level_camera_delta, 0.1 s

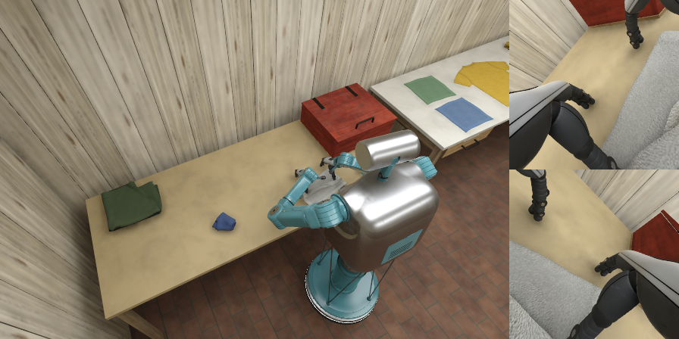R 380 1477 1136, 2 100 -4, -43 5 90, 96, tips 16 -26 117, 21 108 123, 4 111 123. L 220 1476 1059, 0 100 -4, 27 -4 -96, 96, tips 16 26 117, 21 -103 125, 4 -105 125. Base. Camera 2299, -3 78 62, 100 4 0

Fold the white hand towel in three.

R500497498494499497500t499511505i500499501m500496502 L500500496501500500500t501501499i500497499m500499500
